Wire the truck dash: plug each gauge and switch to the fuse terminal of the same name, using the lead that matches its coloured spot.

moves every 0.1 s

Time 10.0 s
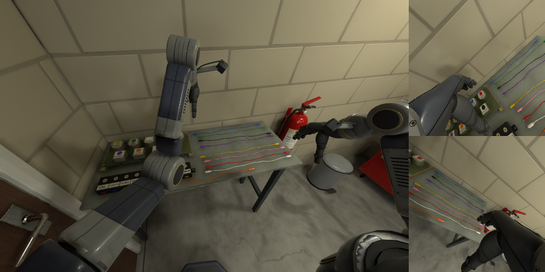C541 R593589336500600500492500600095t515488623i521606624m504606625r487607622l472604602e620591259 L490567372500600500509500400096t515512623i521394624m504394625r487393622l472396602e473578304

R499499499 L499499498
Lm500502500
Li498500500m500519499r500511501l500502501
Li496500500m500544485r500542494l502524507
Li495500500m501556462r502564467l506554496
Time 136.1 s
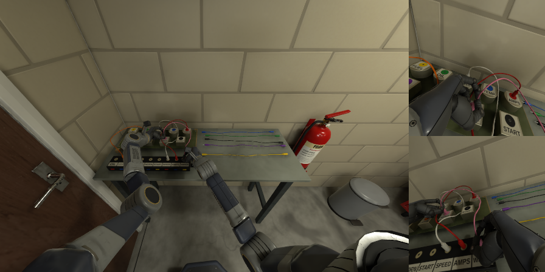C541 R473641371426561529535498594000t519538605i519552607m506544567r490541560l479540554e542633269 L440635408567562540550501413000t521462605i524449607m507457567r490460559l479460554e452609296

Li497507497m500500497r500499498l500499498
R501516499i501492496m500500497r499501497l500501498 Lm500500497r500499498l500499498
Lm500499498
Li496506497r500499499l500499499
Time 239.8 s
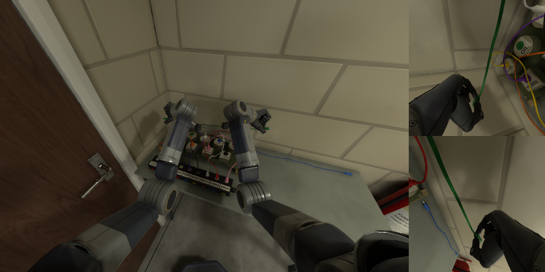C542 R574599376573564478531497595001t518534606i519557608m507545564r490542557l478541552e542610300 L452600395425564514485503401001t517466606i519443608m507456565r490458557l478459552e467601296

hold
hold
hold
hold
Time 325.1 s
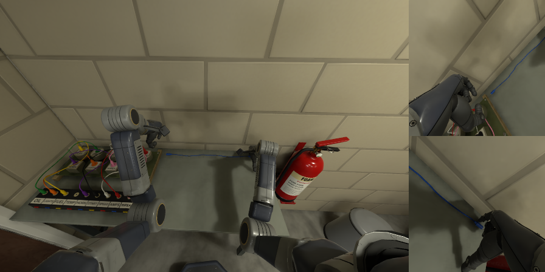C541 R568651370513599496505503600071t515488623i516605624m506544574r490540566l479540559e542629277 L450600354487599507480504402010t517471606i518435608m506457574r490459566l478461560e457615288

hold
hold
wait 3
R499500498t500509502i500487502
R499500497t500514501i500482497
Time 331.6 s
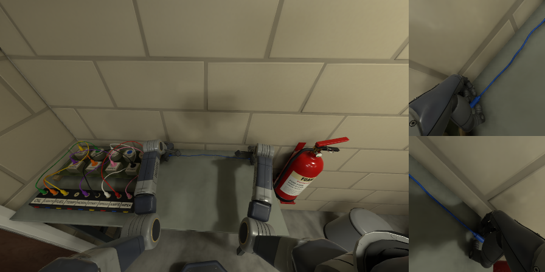C541 R568656376514599502508496600009t517529606i518565607m506543574r490540566l479539560e542628277 L448656383487599506480503402009t517471606i518435608m506457574r490459566l478461560e453623279

Rt500504500i500496500 L500501498t500496500i500504500
R499500499t500505500 Li500505500
Ri500495500 Lt500496500
Ri500495500 Li500505500
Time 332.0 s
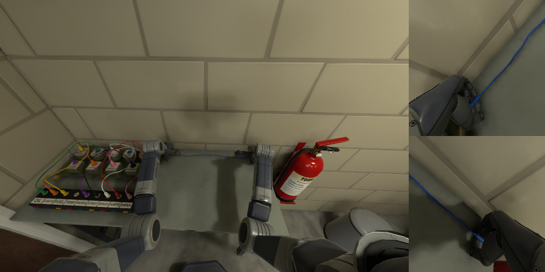C541 R568656376514599502508497600003t517534606i518560607m506543574r490540566l479539560e542628277 L448656382487599506480503402004t517467606i518439607m506457574r490459566l478461560e453623279

Lt500498500i500505500
R500500499500500498500t500501500i500496500 L500501498501500502500
R500500499499500490500t500499500i500499500l500500499 L501501498502500510500t500501500i500501500
R499500498498500481500t501501499i501498499m500500498r500500497l500500498 L501500498503499519500t500499499i500502499m500500498r500500498l501500498
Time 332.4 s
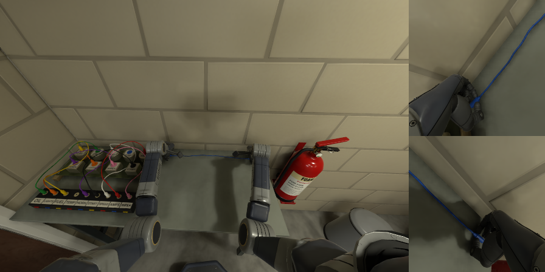C541 R569656376524597501507497600002t517534606i518558607m506543574r490540566l478539560e541629277 L448656382477597508480504402002t517467606i518442607m506457574r490459566l478461560e454623278

R499500498498501476500t501502498m500500497l501500497 L501500498505499523500t501498498m501500497r500500497
R499500499499501476500t501504499i501497499m500500497r500500497 L501500498505499524500t501496499i501503499l501499497
R499500500499501476500t500503499i500497499m500500497r500500497l501501497 L501500499505499524500m500500497r500500497
R499500499498501476500m500500497r500500497 L501501499505500524500m500500497r500500497l501500497
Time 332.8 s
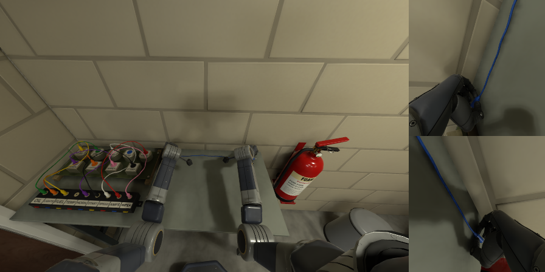C541 R569655376557582499508496600001t517535605i519557607m506543570r490540562l479540556e540629274 L447655383444582514480504402001t518465606i519443607m506457571r490459562l479460556e456625275

R499500499498501475500i500497499m500500497r500500497l500500498 L501501499505500524500i500503499m500500497l500500498
R499499500498501477500m500500497r500500497l500500498 L501500499504499522500m500500497r500500497l500500498
R499492500499500486500 L501493499503499514500
R500483500m500500497r500501498l500501498 L500483499m500500497r500499498l500499498
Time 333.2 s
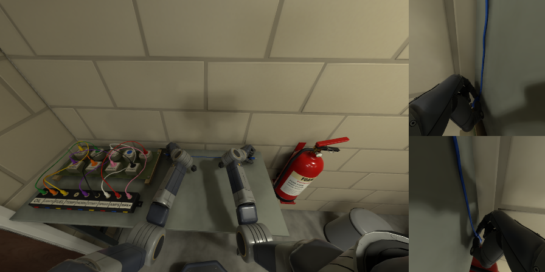C542 R570652376577564497507497600001t517535606i519557607m506543567r490540559l479540554e539629274 L447653382425564517480503402001t518465606i518443607m506457567r490460559l479460554e457626273

R500470499 L500470499
R500459498 L499459498
R500448499m500501499r499501499 L500448498i501504499m500499499r500499499l500499499e508492511
R500441499 L500441499
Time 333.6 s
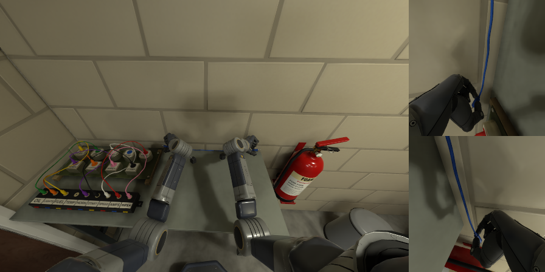C541 R570633376576564497507496600001t517535606i519557607m506544564r490542558l479541553e538627278 L447633382425564518480504402001t518466606i519443608m507456565r490458558l478459552e459624276

R500439499 L500439500
R500441499 L499441499
R500448499 L499448499
R500456499e490482520 L500456499
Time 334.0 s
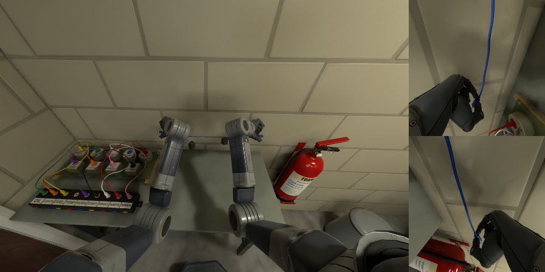C541 R570609376576565497507496600001t517535606i519557607m506544564r490542558l478541553e534620287 L447609382425564518480504402001t518466606i519443608m507456565r490458558l478459552e462617284

R500465499 L500465499
R500473499 L500473499
R500485499 L499485498
R500495499
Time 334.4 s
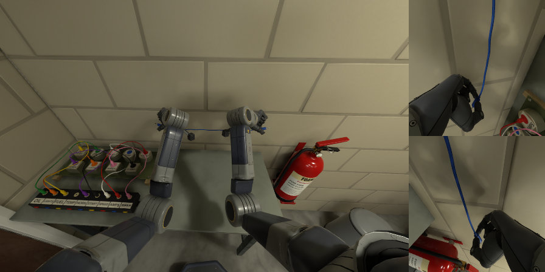C541 R570599375576564497507496600001t517535606i519557607m506544564r490542558l478541553e531615293 L447600382425564518480504402001t518466606i519443608m507456565r490458558l478459552e463612289

hold
hold
L500500499
hold
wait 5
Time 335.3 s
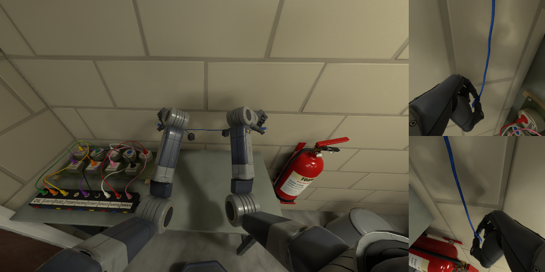C541 R570600376576564497507496600001t517535606i519557607m506544564r490542558l478541553e531615293 L447600382425564518480504402001t518466606i519443608m507456565r490458558l478459552e463612289

B498503505
B494511517
B487521532
B481530546
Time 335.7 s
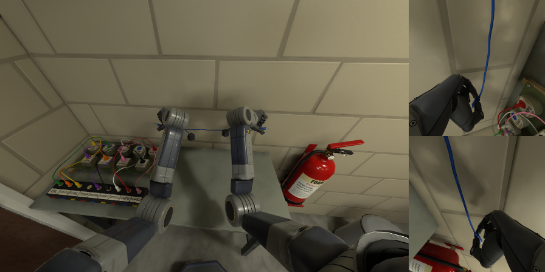C542 R569600375576565497507497600001t517535606i519557607m506544564r490542558l478541553e532615292 L446600381425564517480503402001t518466606i519443608m507456565r490458558l478459552e464612289

B477537557
B474541565
B472543569
B472544569
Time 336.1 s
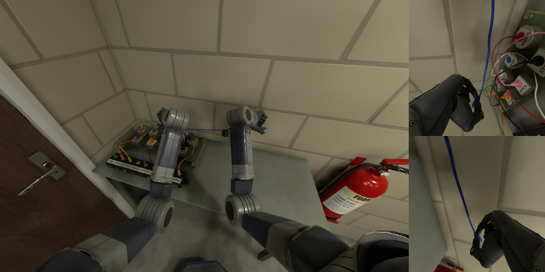C542 R570599375577564497507496600001t517535606i519557607m506544564r490542558l478541553e536615293 L447600382425564517480504402001t518466606i519443608m507456565r490458558l478459552e468612291

R503500498 B473542566
B475537560
B480531550
B485524537
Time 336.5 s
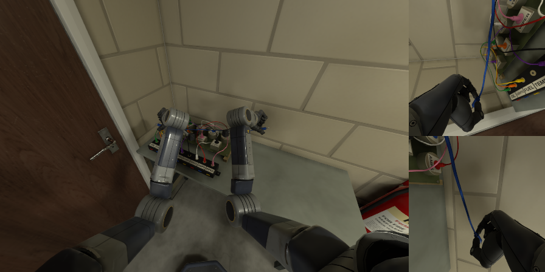C541 R570599376577564497507496600001t517535606i519557607m506544564r490542558l478541553e535615294 L447600382426565518480504402001t518466606i519443608m507456565r490458558l478459552e467612291

B491515523
hold
hold
hold
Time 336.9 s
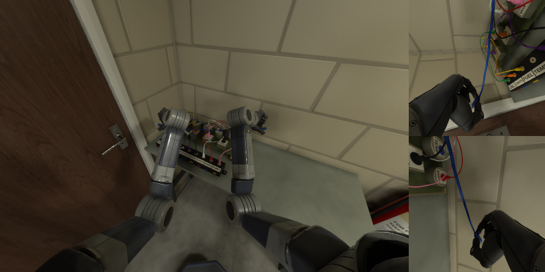C541 R570600376576564497507497600001t517535606i519557607m506544564r490542558l478541553e531615293 L447600382425564518480503402001t518466606i519443608m507456565r490458558l478459552e463612289

hold
hold
hold
hold
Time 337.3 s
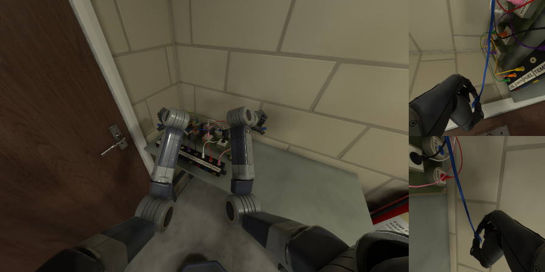C541 R570599375577564497507496600001t517535606i519557607m506544564r490542558l478541553e532615293 L447600382425564518480504402001t518466606i519443608m507456565r490458558l478459552e464612289

hold
hold
hold
hold
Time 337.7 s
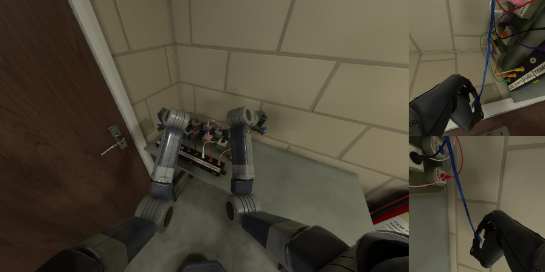C542 R570600375576564497507496600001t517535606i519557607m506544564r490542558l478541553e531615292 L447600382425564518480504402001t518466606i519443608m507456565r490458558l478459552e463612289

hold
hold
hold
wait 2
R496499503503502504500 L501500499502498496500
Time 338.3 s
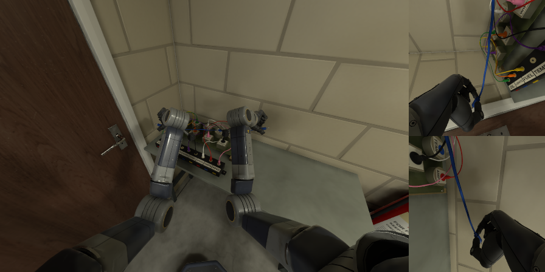C541 R570600376576565497508496600001t517535606i519557607m506544564r490542558l478541553e531615293 L447600382426565517480504402001t518466606i519443608m507456565r490458558l478459552e463612289

R492498509505503509500 L502500500504496491500
R488498515508505513500t501503500i501495498 L504501501507494485500
R485498520511507517500 L505502501509492481500
R482498524513508521500 L507503501511490477500
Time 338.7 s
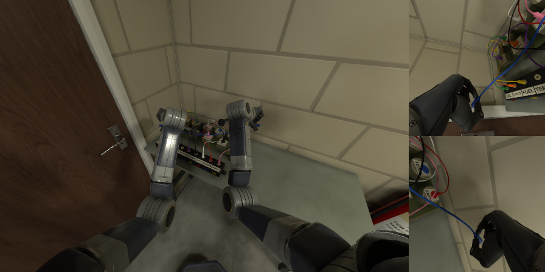C541 R563600384559581501519485597001t518534607i519557608m506544564r490542558l478541553e529610297 L449601383442579519494519402001t518466606i519443608m507456565r490458558l478459552e465612288

R480498527515509524500 L507503501512488474500
R479498528516510525500 L507503501512488473500
R479498528516510525500 L507504501513488474500
R479499528516510525500 L507505501513488474500
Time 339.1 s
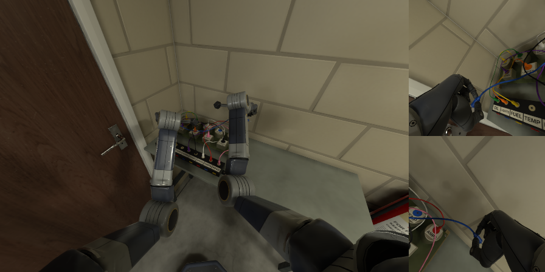C542 R553600397526595515541475588001t518534607i519557608m506544564r490542558l478541553e526602302 L454604384473592528523534409001t518466606i519443608m507456565r490458558l478459552e467614286

R479499528517511525500 L508505501512488473500
R479500527517510525500 L507505500512488473500
R479500527516510525500 L507506500513488473500
R479501527516510525500 L507506500513488473500
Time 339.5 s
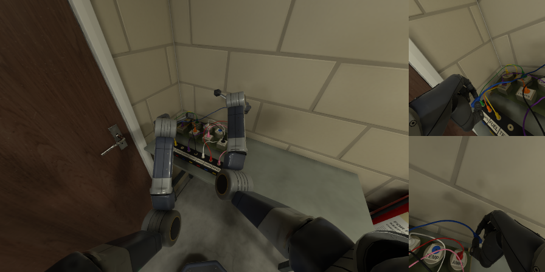C541 R542600411493593537564476573001t518534607i519557608m506544564r490542558l478541553e524598304 L458607386505590544553535423001t518466606i519443608m507456565r490458558l478459552e469617281

R479501527516510525500 L508507500513488473500
R479502527516510525500 L508507501513488473500
R478503527516510525500 L509508501512488473500
R479512526516510524500 L509510500512488473500
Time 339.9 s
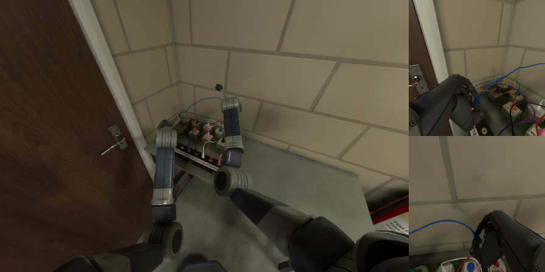C541 R531601425468573560581488557001t518534607i519557608m506544564r490542558l478541553e523596305 L463610387529572563578520441001t518466606i519443608m507456565r490458558l478459552e471622274

R482523522514509522500 L508514500512489475500
R489538512508506513500 L506531500509492482500
R497548503503502504500 L504547499505496490500
R501547499501500501500 L501548499502498496500
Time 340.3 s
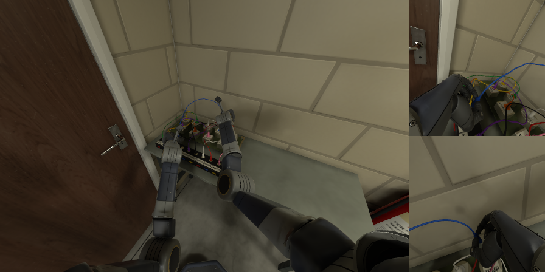C541 R527619431462561569586497551001t518534607i519557608m506544564r490542558l478541553e525599303 L466625388537556574587507450001t518466606i519443608m507456565r490458558l478459552e470627264

R501538498 L500540499
R501529498t500505497 L500530498
R501521498 L500521498
R500509498 L500511499
